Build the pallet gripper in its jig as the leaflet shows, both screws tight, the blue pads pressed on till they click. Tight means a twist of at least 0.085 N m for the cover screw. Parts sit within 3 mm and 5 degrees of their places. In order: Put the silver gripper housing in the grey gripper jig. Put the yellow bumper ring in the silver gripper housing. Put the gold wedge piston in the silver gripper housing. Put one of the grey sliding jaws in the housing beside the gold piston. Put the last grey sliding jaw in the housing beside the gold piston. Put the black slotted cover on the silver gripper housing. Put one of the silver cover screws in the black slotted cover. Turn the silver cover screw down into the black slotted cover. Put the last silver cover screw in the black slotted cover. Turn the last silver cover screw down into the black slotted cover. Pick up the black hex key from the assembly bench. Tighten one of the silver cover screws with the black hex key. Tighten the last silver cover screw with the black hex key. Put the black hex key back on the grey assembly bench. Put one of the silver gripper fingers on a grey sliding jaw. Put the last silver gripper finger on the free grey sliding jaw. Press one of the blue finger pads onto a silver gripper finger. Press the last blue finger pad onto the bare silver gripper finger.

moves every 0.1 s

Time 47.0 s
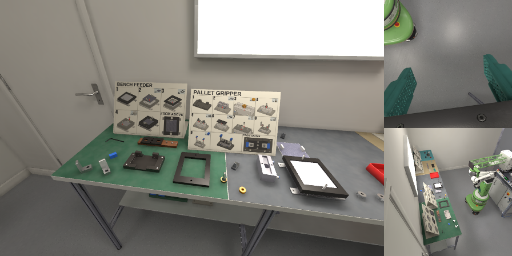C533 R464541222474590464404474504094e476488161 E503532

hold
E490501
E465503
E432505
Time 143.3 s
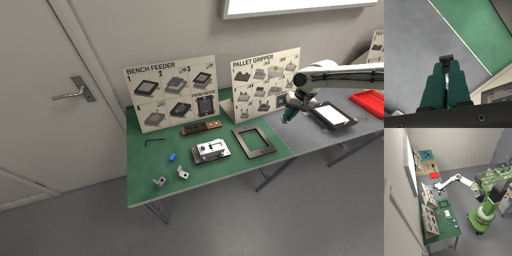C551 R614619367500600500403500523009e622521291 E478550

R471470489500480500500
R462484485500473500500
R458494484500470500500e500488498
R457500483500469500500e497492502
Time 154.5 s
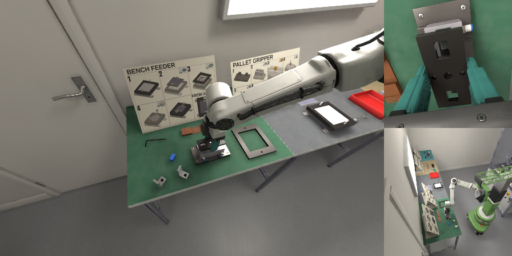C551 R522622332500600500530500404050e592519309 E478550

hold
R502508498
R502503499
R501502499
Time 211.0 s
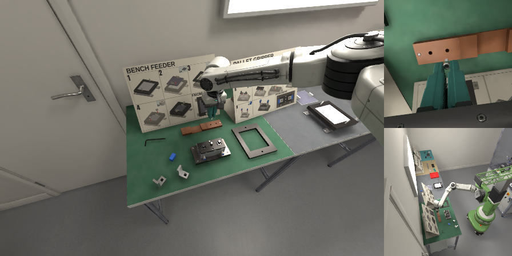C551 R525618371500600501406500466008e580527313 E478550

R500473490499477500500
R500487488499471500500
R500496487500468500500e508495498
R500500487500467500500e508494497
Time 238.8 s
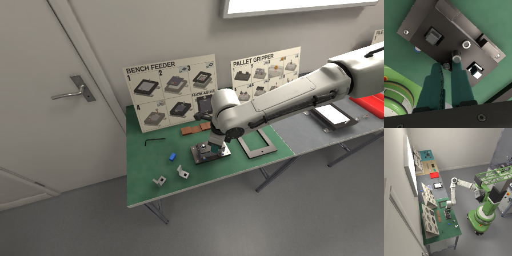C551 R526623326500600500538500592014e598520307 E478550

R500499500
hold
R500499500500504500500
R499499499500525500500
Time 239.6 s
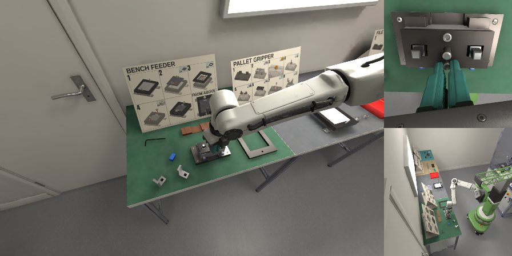C551 R525623325500600500592500538009e600527306 E478550

R495499500500561500500e503514498
R495499501500561500500
R496499501500557500514
R497499501500536500505
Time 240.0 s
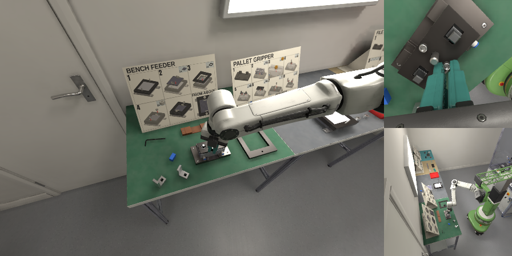C551 R523623325500600500589500454009e601534305 E478550

hold
R499499500501502500500
hold
hold
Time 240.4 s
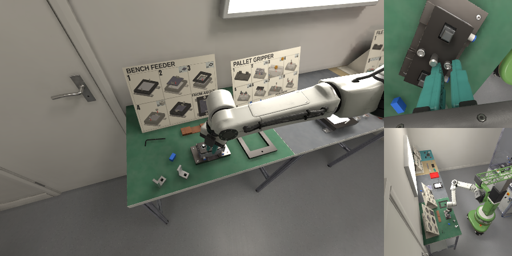C551 R523623325500600500582500443014e601535305 E478550

R501500499499495500500
R502500499499475500500
R504500499500453500500e497484503
R504500499500442500500e497480503
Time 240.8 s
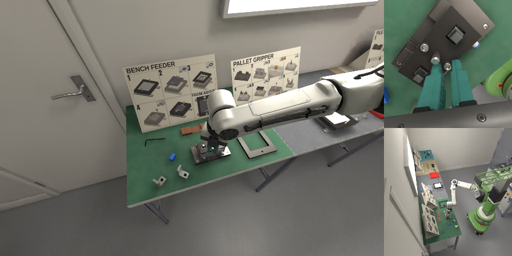C551 R523623325500600500597500475014e600532305 E478550

R504499499500440500500e496481503
R505499501500439500500e497481502
R505500501500439500500e497483502
R504499503500439500500e496483502
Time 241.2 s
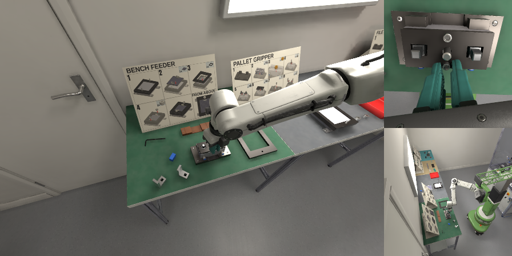C551 R525623325500600500580500559014e599524306 E478550

R503499503500443500486e495484502
R501500502500464500500
hold
R500499500500498500500
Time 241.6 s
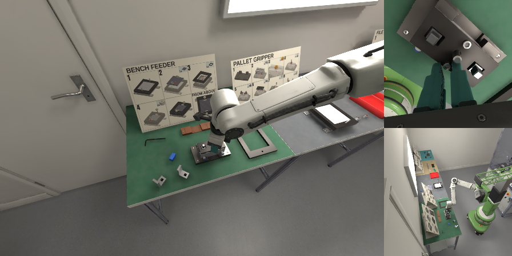C551 R526623326500600500538500592010e597520307 E478550

hold
hold
R500499500500504500500
R499499499500525500500
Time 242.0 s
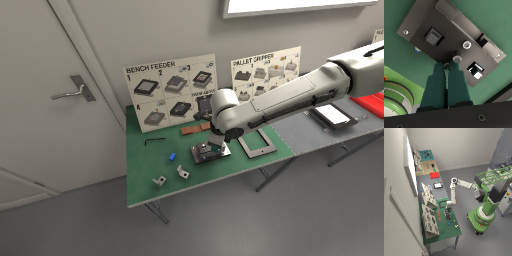C551 R526623326500600500540500592009e597520307 E478550

R498499497500547500500
R497499497500558500500e506515498
R496499498500560501500
R496499499500561500500e503516498
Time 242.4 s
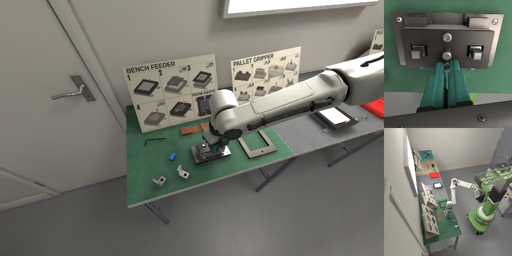C551 R525623325500600500592500538009e600526306 E478550

R495499499500561500500e503514498
R495499500501561500500
R495499501501557500515
R497499501500536500505
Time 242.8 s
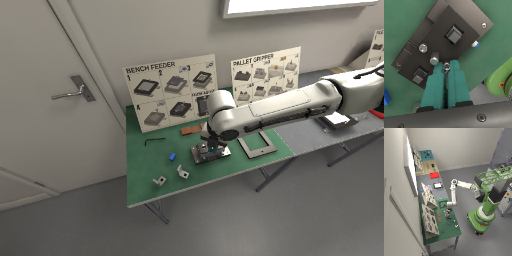C551 R523623325500600500589500454009e601534305 E478550

hold
R500499500500502500500
hold
hold
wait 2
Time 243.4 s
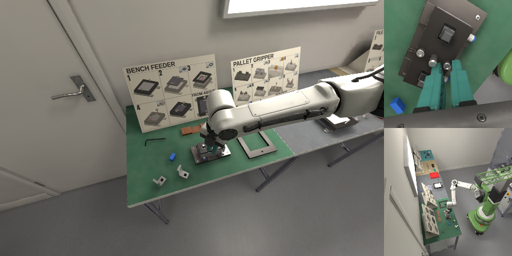C551 R523623325500600500582500443014e601535305 E478550

R501500499500475500500
R503500499500450500500e497484503
R504499499500440500500
R505499500500440501500e497480503
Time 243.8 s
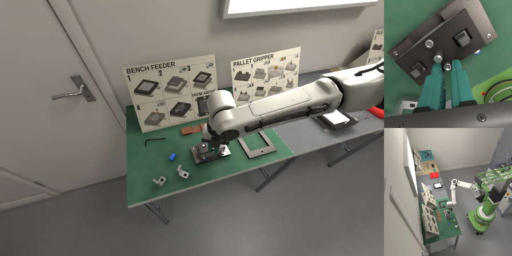C551 R524623325501600500600499497014e600530306 E478550

R505500500500440500500e497481503
R505499501500439500500e497481502
R503499503500439500500
R503500504500443500486
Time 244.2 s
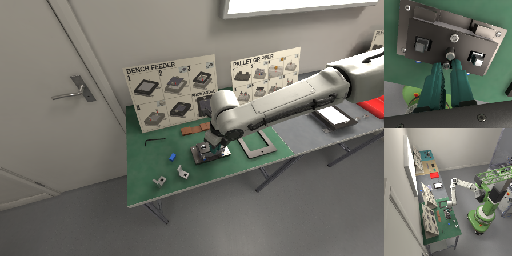C551 R526623326500600500565500576014e598523307 E478550

R501499502500464500500
R501499500500487500500
hold
R501500500500500500500
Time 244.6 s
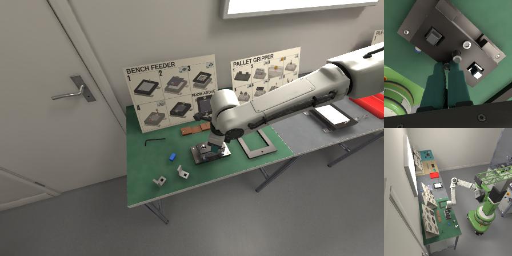C551 R526623326500600500538500592008e597520307 E478550

hold
R500500500500504500500
R499500499500525500500
R498500497500547500500e505511498
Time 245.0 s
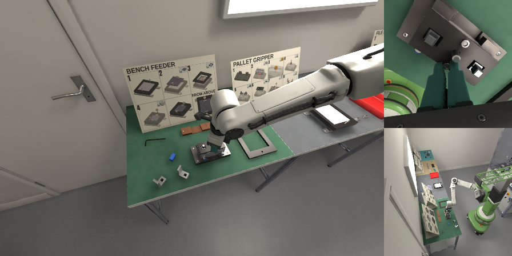C551 R526623326500600500551500586008e598522307 E478550

R497500497500558500500
R496500497500561500500
R496500498500561500500e502516499
R495500499500561500500e503515498
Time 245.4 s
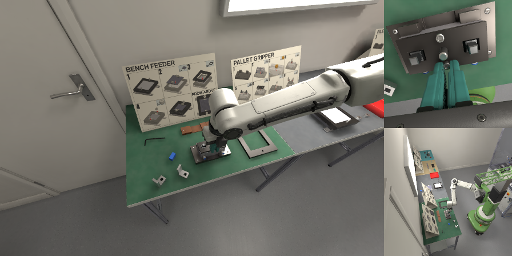C551 R524622325500600500599500517008e600527306 E478550

R495500500500561500500e502516498
R495500501500556501515
R497500501500535501506
R498500500500514500500
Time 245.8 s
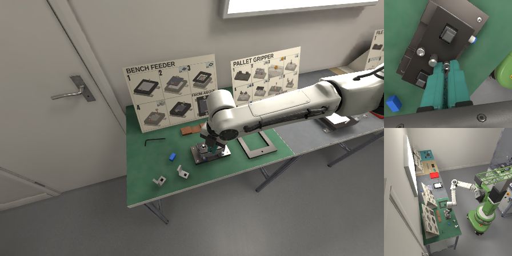C551 R523623325500600500584500445009e601534305 E478550

R499500500
R500500500500496500500
R502499499500475501500
R504499498500452501500
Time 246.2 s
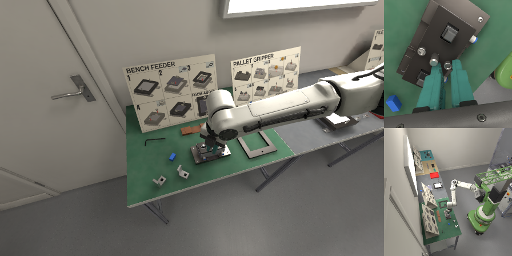C551 R523623325500600500590500456014e601533305 E478550

R505499499500441500500e497480503
R504500500500439500500e494480504
R504500501500439500500e495480503
R505499502500440500500
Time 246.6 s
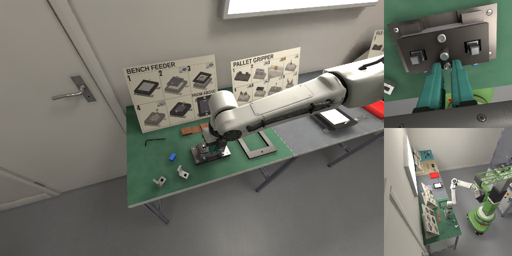C551 R525624325500600500591500541014e599526306 E478550

R504499502500440500500
R503499503500443500486
R501500502500464500500
R500500501500486500500
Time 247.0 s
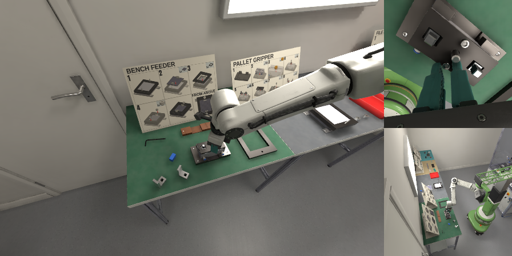C551 R526623326500600500540500592014e597521307 E478550

hold
hold
hold
R500499500500505500500
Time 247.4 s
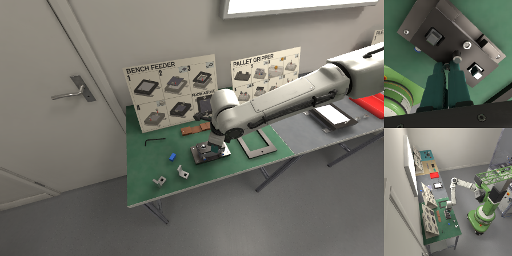C551 R526623326500600500538500593009e597520307 E478550

R500499499500525500500e502505499
R498499497500547500500
R497499497500558500500e506514498
R496499497500561500500
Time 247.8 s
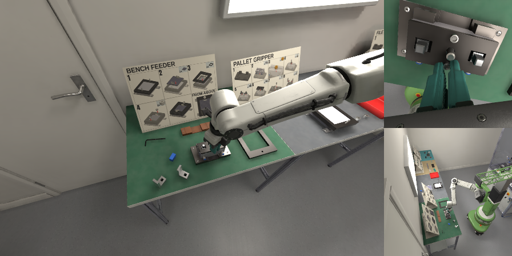C551 R525623325500600500582500558009e599524306 E478550

R496499498500561500500e503517498
R495499499500560500500e503515498
R495499500500560500500e502516498
R495499501500557500514e502516498
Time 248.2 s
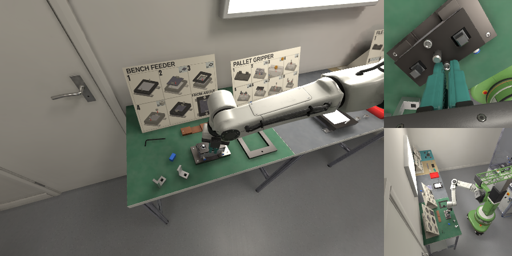C551 R523623325500600500596500473009e600531305 E478550

R497499501500536500505
R499499501500514500500
hold
hold
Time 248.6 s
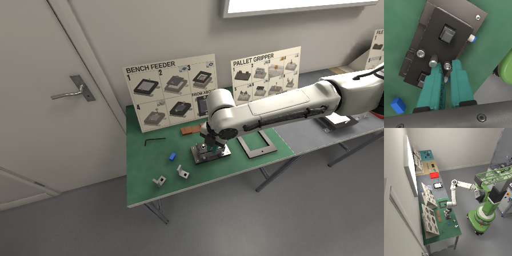C551 R523622325500600500582500443018e601534305 E478550

R500500499
hold
hold
hold
R502500499500475500500
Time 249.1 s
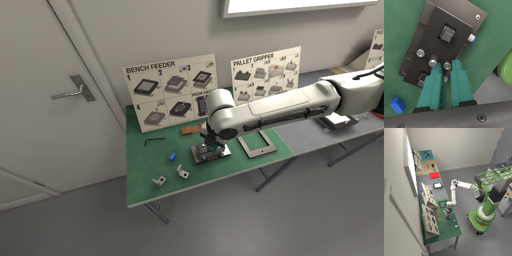C551 R523623325500600500582500443014e601534305 E478550

R504500499500450500500
R504499499500440500500e499480502
R504499499500440501500e496481503
R505500501500439500500e497481503
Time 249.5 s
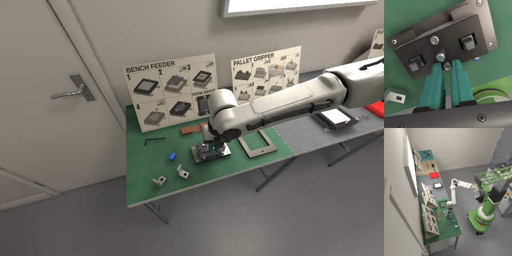C551 R524622325500600500598500519014e600527306 E478551

R505500502500439500500e497482502
R503500503500439500500e496485502
R502499503500444500486
R502499502500464500500
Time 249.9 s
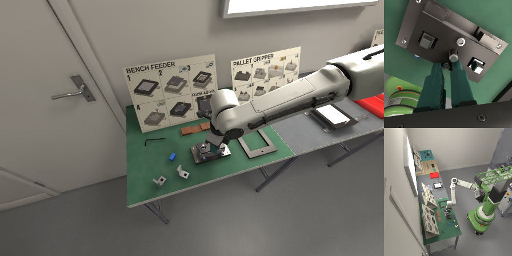C551 R526623326500600500549500587014e598521307 E478550

hold
hold
R500499501500500500500
hold
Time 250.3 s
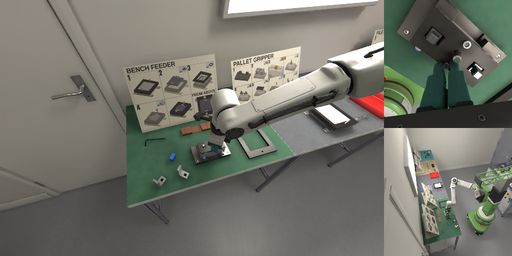C551 R526623326500600500538500593009e597520307 E478550

R500499500500504500500
R499499499500525500500e500502500
R498499497500547500500
R497499497500558500500
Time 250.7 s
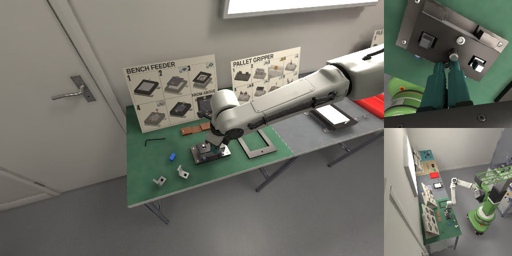C551 R526623325500600500567500574009e598522307 E478550

R496499498500561500500
R495499499500561500500e503518498
R495499500500561500500e503516498
R495499501500560500500e502517498
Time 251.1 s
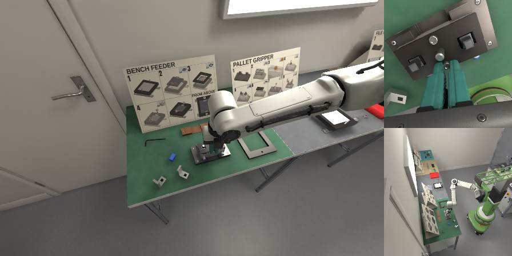C551 R524623325500600500600500494009e600530306 E478550

R496499501501556500515e501517498
R497499501501536500505e502510498
R499499501500514500500
hold
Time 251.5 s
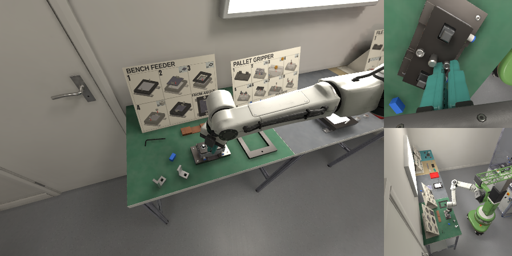C551 R523623325500600500582500443009e601534305 E478550

hold
hold
hold
hold
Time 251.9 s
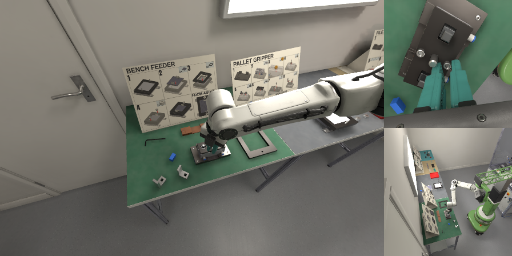C551 R523623325500600500582500443014e601534305 E478550

R500500499500496500500
R502500498500475500500
R503500498500453500500
R504500499500442500500e497480503
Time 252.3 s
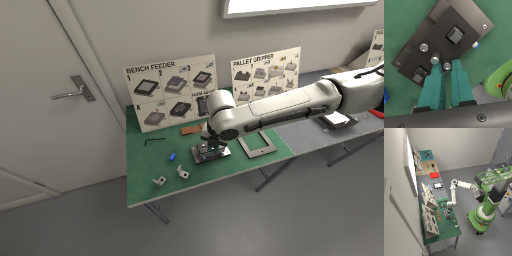C551 R523623325501600500597500475014e600532305 E478550

R504500500500440501500e498479502
R505499501500439500500
R505499501500439500500
R503500502500439500500
